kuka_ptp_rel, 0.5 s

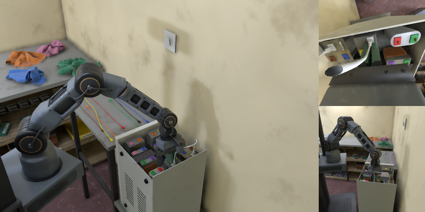R joints 45 41 91 -16 44 77, 405 -395 68, -7 -20 -98, -94 35 0, 5. Torso joints 533. Camera -424 -899 968, 69 47 -55, 57 -82 1

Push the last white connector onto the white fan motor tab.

PTP_REL {A1 -0.16, A2 -0.12, A3 0.15, A4 -0.01, A5 0.02, A6 0.16}
GRIP(19.1)
